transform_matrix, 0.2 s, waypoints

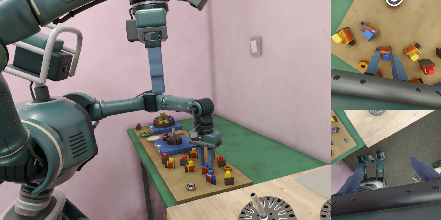R 385 -298 410, 0 0 -100, 0 -100 0, 110. L 527 74 55, 1 0 -100, -72 70 0, 26. Base. Camera 389 -768 465, 1 97 -23, 99 -3 -10
right matrix: 1.000 0.000 0.000 0.385 0.000 -1.000 0.001 -0.298 0.000 -0.001 -1.000 0.410; gripper: 0.110
left matrix: -0.696 -0.718 0.006 0.527 -0.718 0.696 -0.001 0.074 -0.003 -0.005 -1.000 0.055; gripper: 0.026
base: 0.000 0.000 0.000

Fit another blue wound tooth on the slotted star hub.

left matrix: -0.696 -0.718 0.006 0.527 -0.718 0.696 -0.001 0.074 -0.003 -0.005 -1.000 0.056; gripper: 0.002
